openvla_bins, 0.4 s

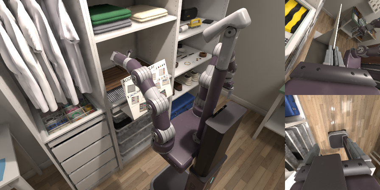R 600 -9 1252, 4 78 63, 66 45 -60, 93. L 7 -169 1152, 74 27 62, 63 3 -77, 7. Base. Camera 959, -4 -78 -63

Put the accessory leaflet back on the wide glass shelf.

128 128 129 128 128 128 255 145 108 152 127 142 138 0 128 128 128
